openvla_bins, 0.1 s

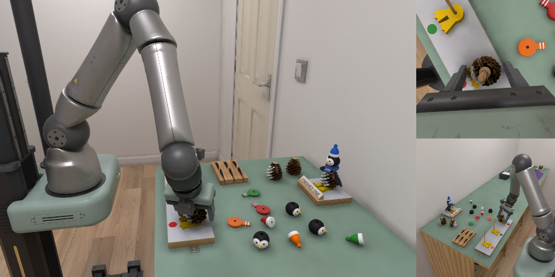R -31 195 725, 12 67 73, 97 8 -23, 73. Base. Camera 485, 0 -94 -35

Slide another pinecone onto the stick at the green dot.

128 116 124 128 128 128 168 128 128 128
